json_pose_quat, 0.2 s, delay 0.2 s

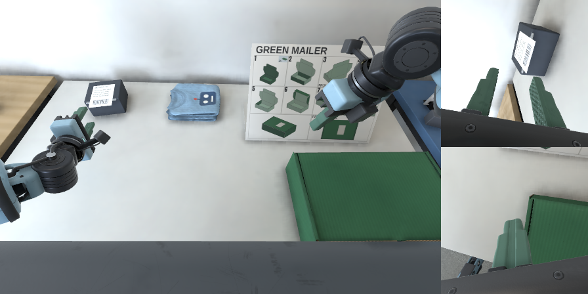R 463 -210 1024, 16 25 -95, 35 -92 -18, 0. L 568 380 928, 95 17 -25, -25 -3 -97, 40. Base. Head 0 54. Camera 146 1 1377, 58 0 -81, 0 -100 0
{"right": {"position": [0.463, -0.210, 1.024], "rotation": [0.112, -0.974, -0.168, -0.103], "gripper": 0.000}, "left": {"position": [0.568, 0.380, 0.928], "rotation": [0.473, -0.602, 0.511, -0.390], "gripper": 0.040}, "base": [0.000, 0.000, 0.000], "head": [0.001, 0.947]}

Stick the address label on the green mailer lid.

{"right": {"position": [0.462, -0.210, 1.024], "rotation": [0.112, -0.974, -0.168, -0.104]}, "left": {"position": [0.568, 0.379, 0.929], "rotation": [0.474, -0.602, 0.511, -0.390]}, "base": [0.005, 0.021, 0.001], "head": [0.001, 0.944]}
